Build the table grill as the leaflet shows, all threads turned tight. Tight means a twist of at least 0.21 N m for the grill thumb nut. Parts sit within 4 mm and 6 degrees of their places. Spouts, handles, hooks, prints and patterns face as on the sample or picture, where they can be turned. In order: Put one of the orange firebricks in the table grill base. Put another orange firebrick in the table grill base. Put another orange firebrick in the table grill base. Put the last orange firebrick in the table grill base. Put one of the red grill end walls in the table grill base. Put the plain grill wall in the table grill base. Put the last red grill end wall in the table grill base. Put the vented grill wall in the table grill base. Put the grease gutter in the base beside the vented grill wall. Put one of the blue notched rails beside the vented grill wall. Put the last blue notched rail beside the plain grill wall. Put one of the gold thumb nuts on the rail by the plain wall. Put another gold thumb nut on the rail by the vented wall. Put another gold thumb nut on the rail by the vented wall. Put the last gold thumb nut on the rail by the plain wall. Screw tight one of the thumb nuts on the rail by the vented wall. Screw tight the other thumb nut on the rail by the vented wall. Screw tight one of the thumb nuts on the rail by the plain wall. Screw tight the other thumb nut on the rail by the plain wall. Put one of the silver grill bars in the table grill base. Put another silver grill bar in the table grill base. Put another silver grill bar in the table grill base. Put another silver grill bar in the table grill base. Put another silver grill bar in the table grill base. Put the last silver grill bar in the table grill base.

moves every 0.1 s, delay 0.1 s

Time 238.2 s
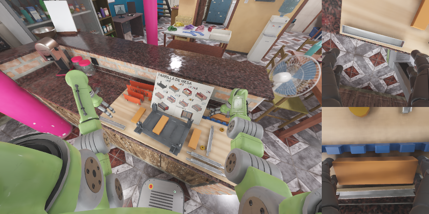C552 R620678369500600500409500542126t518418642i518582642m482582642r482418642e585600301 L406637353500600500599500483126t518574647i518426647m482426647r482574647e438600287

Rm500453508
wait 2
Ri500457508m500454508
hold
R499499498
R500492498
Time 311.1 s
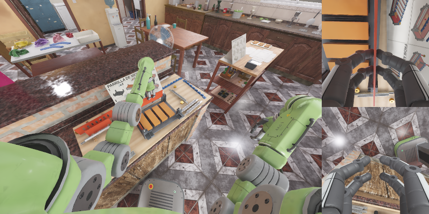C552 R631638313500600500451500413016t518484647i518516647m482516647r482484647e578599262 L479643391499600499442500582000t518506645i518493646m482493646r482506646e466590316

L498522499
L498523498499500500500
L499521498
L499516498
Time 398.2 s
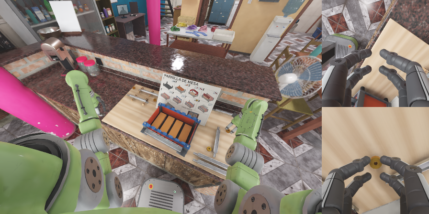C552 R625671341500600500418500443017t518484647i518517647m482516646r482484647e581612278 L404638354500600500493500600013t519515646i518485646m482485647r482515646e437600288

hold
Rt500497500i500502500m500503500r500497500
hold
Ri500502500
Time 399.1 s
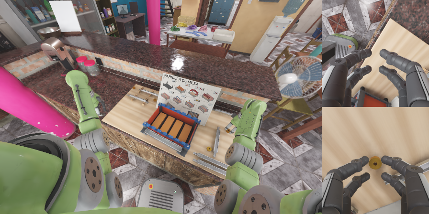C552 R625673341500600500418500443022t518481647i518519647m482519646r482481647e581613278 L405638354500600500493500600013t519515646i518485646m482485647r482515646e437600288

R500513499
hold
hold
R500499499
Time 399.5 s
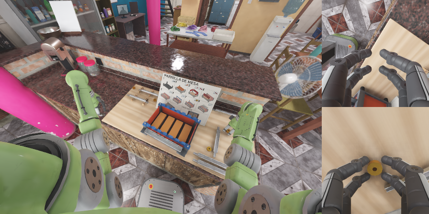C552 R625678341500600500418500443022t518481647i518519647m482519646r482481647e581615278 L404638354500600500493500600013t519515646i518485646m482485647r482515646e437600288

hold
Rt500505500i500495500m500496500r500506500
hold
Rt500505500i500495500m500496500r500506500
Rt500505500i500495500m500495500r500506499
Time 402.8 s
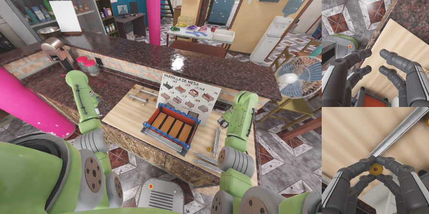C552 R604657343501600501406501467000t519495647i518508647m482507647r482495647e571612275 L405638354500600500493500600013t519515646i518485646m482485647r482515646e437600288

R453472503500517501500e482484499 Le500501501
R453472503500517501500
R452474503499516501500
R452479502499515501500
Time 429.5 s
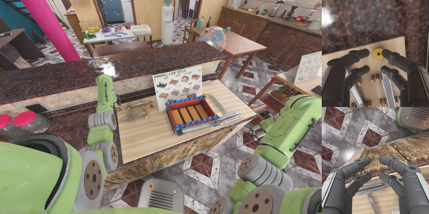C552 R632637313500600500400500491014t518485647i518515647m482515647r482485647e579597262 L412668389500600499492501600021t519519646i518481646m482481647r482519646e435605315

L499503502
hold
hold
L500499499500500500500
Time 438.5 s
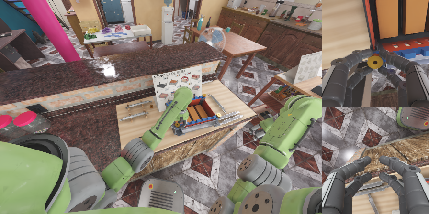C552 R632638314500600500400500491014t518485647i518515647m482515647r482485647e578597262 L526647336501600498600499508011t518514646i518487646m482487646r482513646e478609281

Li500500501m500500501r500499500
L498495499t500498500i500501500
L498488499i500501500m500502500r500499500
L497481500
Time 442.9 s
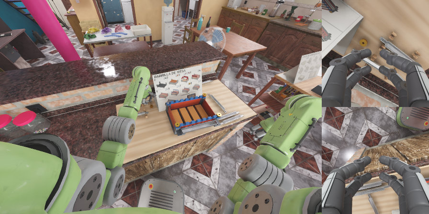C552 R632637314500600500400500491014t518485647i518515647m482515647r482485647e578596262 L474643386499599516446512417014t518515646i518485647m482485646r482515646e462592299

L505497517502470495500
L505506517502471495500
L505517516502473495500
L504531515502477496500
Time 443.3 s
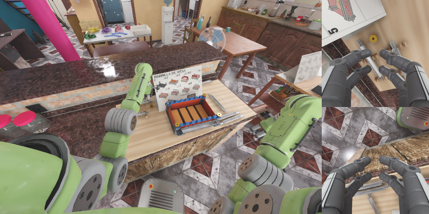C552 R632637314500600500400500491014t518485647i518515647m482515647r482485647e578596262 L477644393499599517486517402014t518515646i518485647m482485646r482515646e463587306

L503544513501483497500
L502548509501490498500
L501544505
L500533502
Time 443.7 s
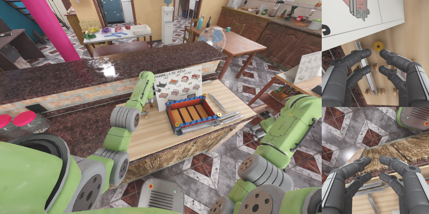C552 R632637313500600500400500491014t518485647i518515647m482515647r482485647e578596262 L478662398498599517508517402014t518515646i518485647m482485646r482515646e465592311

L500519500
L500508499
hold
hold
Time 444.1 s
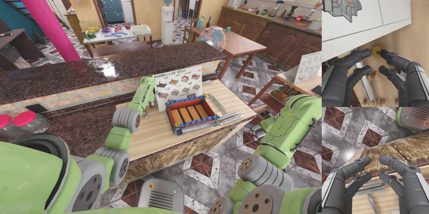C552 R632637313500600500400500491014t518485647i518515647m482515647r482485647e578596262 L479669399498598518508518402014t518515646i518485647m482485646r482515646e465596312

hold
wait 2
L498499499
hold
hold
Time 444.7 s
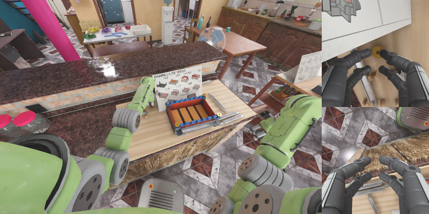C552 R632637313500600500400500491014t518485647i518515647m482515647r482485647e578596262 L478669399499598518508518402014t518515646i518485647m482485646r482515646e465596312

hold
Lt500504500i500496500m500496500r500504500
hold
Li500497500
hold
L500502499
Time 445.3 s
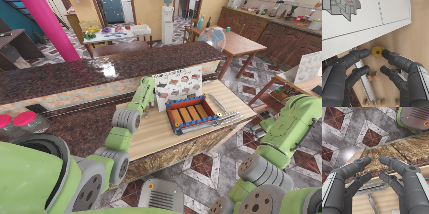C552 R632637313500600500400500491014t518485647i518515647m482515647r482485647e578596262 L478669399499598518508518402021t518519646i518481647m482481646r482518646e465596312

L502506499
L503510499
L503513499
L501514499
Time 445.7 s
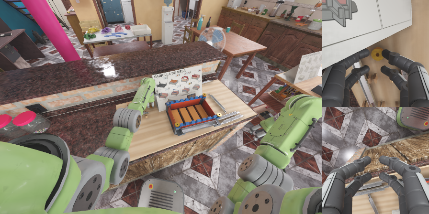C552 R632637313500600500400500491014t518485647i518515647m482515647r482485647e578596262 L479672399499598518508518402021t518519646i518481647m482481646r482519646e466597313

L500512499
L499508499
L499504498
hold
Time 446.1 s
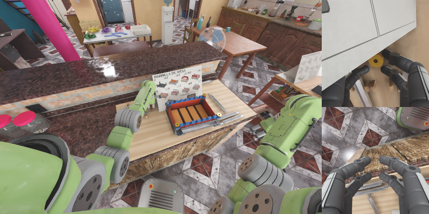C552 R632637313500600500400500491014t518485647i518515647m482515647r482485647e578596262 L480677399498598518508518402021t518519646i518481647m482481646r482519646e466599314

hold
hold
Lt500496500i500505500m500505500r500495500
hold
Li500505500m500505500
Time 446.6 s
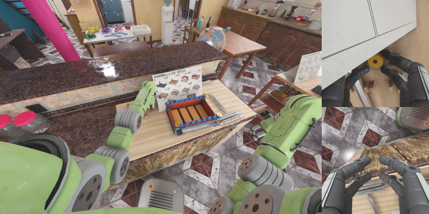C552 R632637313500600500400500491014t518485647i518515647m482515647r482485647e578596262 L480677399499598518508518402020t518518646i518482647m482482647r482518646e466599313

Lt500496500i500505500m500505500r500495500
Li500505500m500505500r500495500
Lt500496500i500505500m500505500r500495500
Lt500501500i500501500m500505500r500495500
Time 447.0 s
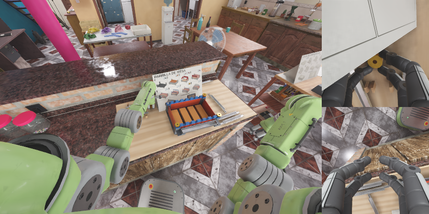C552 R632637313500600500400500491014t518485647i518515647m482515647r482485647e578596262 L480677399499598518508518402009t518513646i518488647m482488647r482512647e466599313

Lm500506500r500495500
Lm500506500r500499500
Lt500496499i500506498m500504498r500497498
Lt500493498i500511496m500508495r500491496
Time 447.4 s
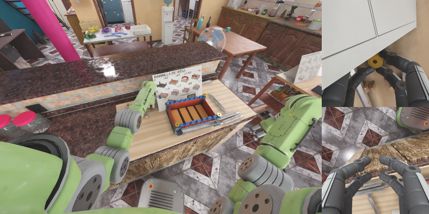C552 R632637313500600500400500491014t518485647i518515647m482515647r482485647e578596262 L480677399499598518508518402009t518514646i518489647m482492648r482508647e466599313

Lt500492497i500512495m500509494r500489495
Lt500496498i500507497m500505497r500494497
Lt500497499i500505498m500505498r500494498
hold
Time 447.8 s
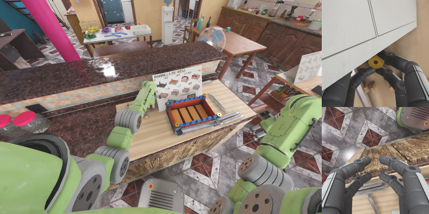C552 R632637313500600500400500491014t518485647i518515647m482515647r482485647e578596262 L480677399499598518508518402001t519510645i518493646m482494645r482507646e466599313

hold
L499492497e500502498
L499484496e499504495
L497482495e498506494
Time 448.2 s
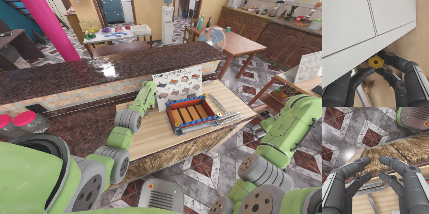C552 R632637313500600500400500491014t518485647i518515647m482515647r482485647e578596262 L480676399498598518508518402001t519510646i518493646m482494646r482507646e466599313

L495482493
L495479485499505500500
L497474476499511500500t500496498i500507497m500507497r500492496
L500474466499516500500i500508497m500508497r500491496
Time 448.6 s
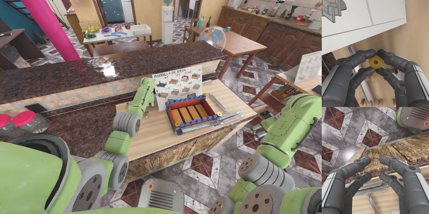C552 R632636313500600500400500491014t518485647i518515647m482515647r482485647e578595262 L479667396499598518505518402001t519510646i518493646m482494646r482507646e465600308

L503473462499520500500t500495498m500509496
L514471468498524500500r500491496
L525469479498527501500m500508496
L535468490498528501500
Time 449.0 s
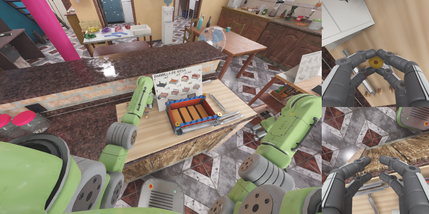C552 R632636314500600500400500491014t518485647i518515647m482515647r482485647e579595262 L481656383504598517478518404000t519509645i518494646m482494646r482507646e463599296

L542468498499527500500
L546469504500527499500
L545473505500526499500
L541482504500523499500
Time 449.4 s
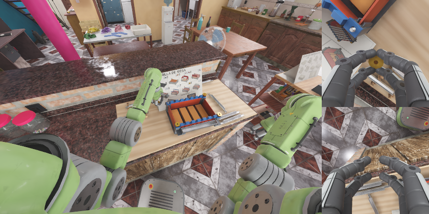C552 R632636314500600500400500491014t518485647i518515647m482515647r482485647e578596262 L498643381509599514443517420000t519509645i518494646m482494646r482507646e469593299

L534491503501519499500
L521499501501512498500
L509502500501506499500
Lt499498500i500505498m500505498r500494498
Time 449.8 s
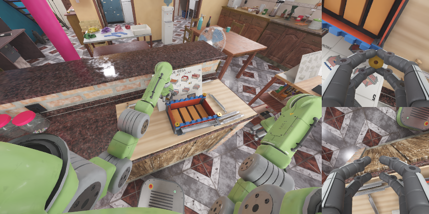C552 R632636313500600500400500491014t518485647i518515647m482515647r482485647e578596262 L512638383513598511424517437000t519509645i518494646m482494646r482507646e475589305

L499500500
L499500499500500499500r500493497
L499499499i500506498m500506498
hold
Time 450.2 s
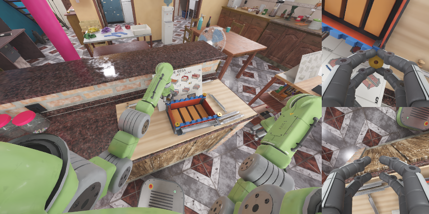C552 R632636313500600500400500491014t518485647i518515647m482515647r482485647e578596262 L514639383514598511422518440000t519509646i518494646m482494646r482507646e476589305

hold
hold
L499503500498500502500
L499507501496500504500
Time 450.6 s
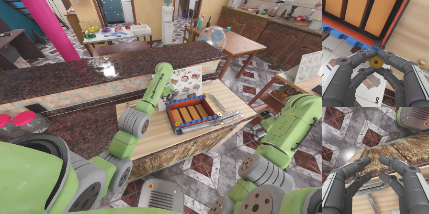C552 R632636313500600500400500491014t518485647i518515647m482515647r482485647e578596262 L514639383515598511422518440000t519509646i518494646m482494646r482507646e475589305

L500508501496500503500
L499506500498500502500
L499505499
L498504499500500500500
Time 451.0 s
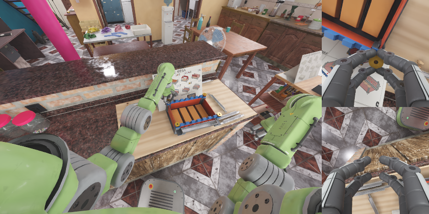C552 R632636313500600500400500491014t518485647i518515647m482515647r482485647e578596262 L514642383510599506422512439000t519509646i518494646m482494646r482507646e477587308

L498504498
L498504499
hold
L498501500500503500500
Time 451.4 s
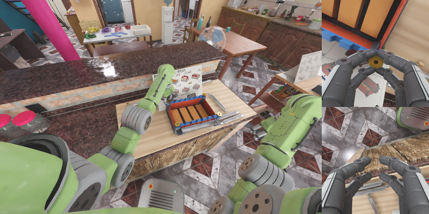C552 R632636314500600500400500491014t518485647i518515647m482515647r482485647e578596262 L514644384510599506422512439000t519509646i518494646m482494646r482507646e477589309

L498501500500516500500t500496499i500507497m500507497r500491497
L498501500500530500500t500495498i500508496m500508496r500490496
L498501500500538500500t500495498i500509496m500509496r500489496
L498501500500538500500t499495498
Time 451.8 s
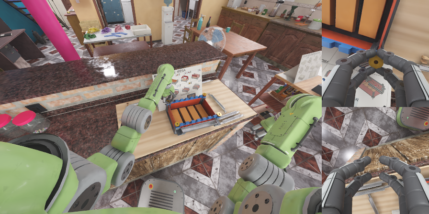C551 R632636314500600500400500491014t518485647i518515647m482515647r482485647e578596262 L514644384511599504410512457000t519509646i518494646m482495646r482507647e477589310

L498501500500524500500m500509496
L498500500500510500500i500510496
hold
hold
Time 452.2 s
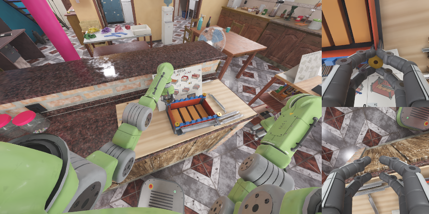C551 R632636314500600500400500491014t518485647i518515647m482515647r482485647e578596262 L514644384512599500401512491000t519508646i518493646m482495646r482507647e477589312

L498499499
hold
hold
hold
Rt500502500i500498500m500499500r500502500 L499500500m500510496r500489495
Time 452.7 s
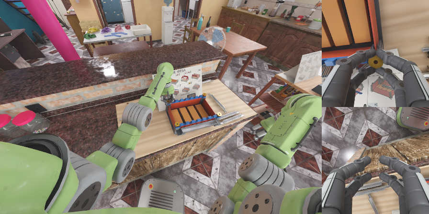C552 R632636314500600500400500491014t518485647i518515647m482515647r482485647e578596262 L514644383512599500401512492000t519508646i518493646m482494646r482507647e477589312

Ri500498499 Lt500497499i500507497m500506497r500492497
Rt500505498i500493498m500493498r500507498 Lt499502500i500499499m500498499r500500499
Rt500503500i500497500m500497500r500503500 Lt499506501i500493500m500492500r500507500
Rt500502499i500497499m500497499r500503499 Lt499506501i500492501m500491501r500508500
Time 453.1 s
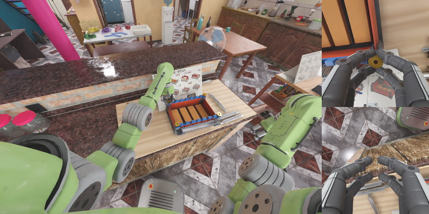C552 R632636314500600500400500491006t518489646i518511646m482511646r482489646e578596262 L514644384512599500401512492001t519509646i518492646m482493646r482507646e478588312

Rt500499501i500501501m500501501r500499501 Lt499506501i500492501m500491501r500509500
Rt500501500i500498500m500498500r500502500 L498499499t500505500i500494500m500496500
Rt500504499i500494498m500494498r500507498 Lt500504500i500498500m500499500r500502500
Rt501500500i500500501m500500501r500500501 Lr500499500
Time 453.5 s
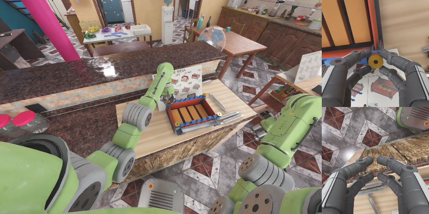C552 R632636314500600500400500491005t518489646i518510646m482511646r482489646e578596262 L514644384512599499401512492014t518515646i518485647m482485646r482516646e478588312

R493498503500496500500i500502501r500498501 L498494499t500499500i500501500
R487498509500491500500t500498501e498503505 L497487498t500498500e500500503
R482498514500483500500m500501500e497505508 L497479498500498500500e500499503
R479498518500476500500e497505510 L497476497499494500500e501496503
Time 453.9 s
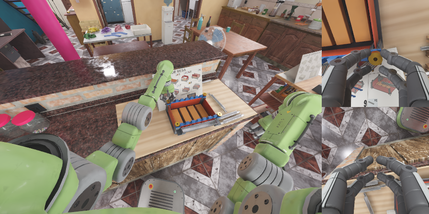C552 R629634316500600500402500482004t519489647i518510647m482510647r482490647e577594263 L513640383512599500401512491015t518516646i518484647m482485647r482515646e477587312

R477498520500471501500e496502511 L499477491498486501500e502492498
R477499520500469501500 L500485482497478502500e502496491
R477498520501469501500 L502493475497473503500e501501484
R477498520501469501500e496498512 L502500470497471503500e501506481
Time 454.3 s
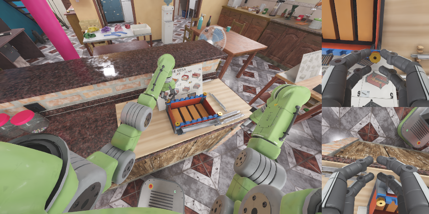C552 R620634325499600499418499443005t518489647i518510647m482510647r482490647e576595266 L514632379510599500406509468015t518515646i518484647m482485647r482515646e478585309

R477498520501469501500e497499513 L503503468497470503500e500508479
R478497521501469501500e497497513 L503503468497469503500e500505479
R478497521501469501500 L504501469498469503500e500502479
R477498521501469501500e497497507 L504501468498469503500e500505480
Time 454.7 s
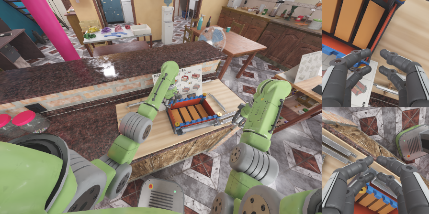C552 R612635333498600499446498416005t518489647i518510647m482510647r482490647e573595271 L515634368506600500424505435015t518515646i518484647m482485647r482515646e478589300

R477500521501469501500e495496513 L505500468498470503500e501509482
R477500521501469501500e496495515 L505500467498470503500e501510483
R477501521501469501500e495495515 L505500468498470503500e501507483
R477503521502470502500e495496514 L505500468499469503500e500506483
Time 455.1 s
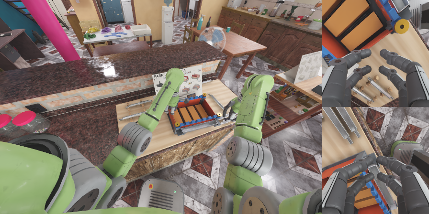C552 R602635343496600498494498400005t518489647i518510647m482510647r482490647e571593276 L518635353501600500464500407015t518515646i518484647m482485647r482515646e477594291

R479506520502473501500 L505502469499469503500e500507483
R481507517501477501500 L505505469500469503500e499506484
R487506511501485501500 L504507473500473503500e499506486
R493503505501492500500 L503508477500478502500e500507489
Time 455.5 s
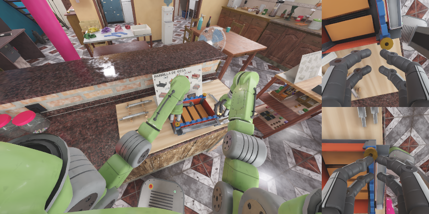C552 R594638352495600497531499405005t518489647i518510647m482510647r482490647e569591282 L520636340497600500507500400015t518515646i518484647m482485647r482515646e477596283

R496502501501497500500e499502502 L502508484500485502500e500508494
R498500500501499500500 L500505491500491501500
L499503496
hold
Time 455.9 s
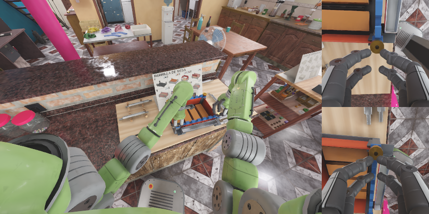C552 R593638353495600498536500407005t518489647i518510647m482510647r482490647e569591283 L521638335495600499526500404015t518515646i518484647m482485647r482515646e476598279

hold
R502501495500479500500e501500500 L500501497500487500500t500499500i500502500m500501500
R505503491500458500500e501501499 L501503494500475500500t500496500i500505500m500505500r500496500e500498500
R507502490500448500500e501500499 L502502493500469500500t500496500e501502500
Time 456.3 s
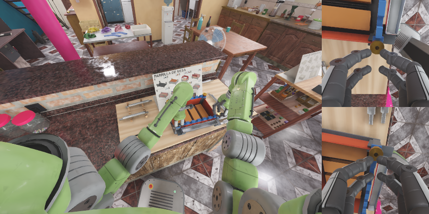C552 R593639352495600498545500411005t518489647i518510647m482510647r482490647e569591282 L521639335495600498533500405014t518515646i518485647m482485647r482515646e476598279

R507501492500448500500e501500500 L502502493500469500500t500499500i500502500m500502500r500499500e501504501
R507501495500448500500e501499501 L502501495500468500500t500495498i500507497m500507497r500494497e501502501
R507503497500451500500e501500501 L502504495500470500500t500499500i500502500m500502500r500499500e500502500
R504506498500468499500 L501506497500481499500t500496499i500506498m500506498r500495499e500504500
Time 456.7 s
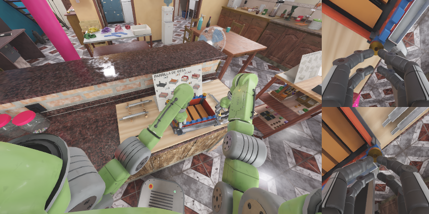C552 R597640349498600495597501474005t518489647i518510647m482510647r482490647e569592282 L522640332496600496575500433002t518510645i518491645m482491645r482510645e476599279

R500507498500490499500e500502500 L499507498500495499500t500496498i500507497m500507497r500493498e500507501
R497507498500511500500 L497506501500512500500t500501501i500497501m500497501r500501501
R495507499499527501500 L495506504500527501500t500503502i500495502
R492507501498543501500 L494505507499544501500
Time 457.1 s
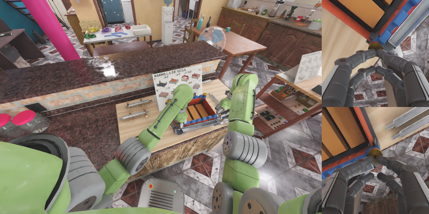C551 R598640350499600497598500481004t518490646i518510646m482510647r482490647e570591282 L523641333498600497574500433000t519508645i518493645m482492645r482508645e476600279

R491507504498555500500i500501501 L493506509499556502500t499504503i500496502
R491507506498562500500 L495506510500561502500i500495502
R492507507499563501500t501499501i500502501e500510504 L497506510500562502500t499505503i500495502e502506503
R494507508499563501500e500503501 L500506511500563502500i500495502e502501503
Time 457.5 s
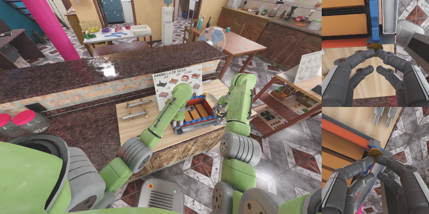C551 R594640353496600498557501418004t518490646i518509646m482510647r482490647e570596284 L522641337496600500506500400000t519508646i518492646m482490646r482510646e478604281

R496507509499563501500e500500501 L502506511500563502500t499506503i500495502e502502503
R499507509498563501500e500500502 L504507509500563502500t499506503i500495502e503504503
R501507509499564502500i500503502e501499503 L505507507500563502500e503504502
R504507509499564502500e501499501 L507507506501564502500t499506503e502503501
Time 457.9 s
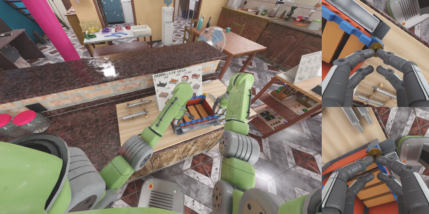C551 R593641357496600503473502404004t518489646i518509646m482510647r482490647e570596285 L524641341498600503426501432002t519509646i518490646m482490646r482510646e479604283

R505507507499563502500e502499502 L508507504501563501500t498507503i500495502e502505501
R507507505499563502500i500504502e501500501 L509507501501563501500e502506500
R508507504499564501500e502501500 L509507499501563501500t498508503e502506499
R509508502499564501500e501501501 L509507497501563501500e501505498
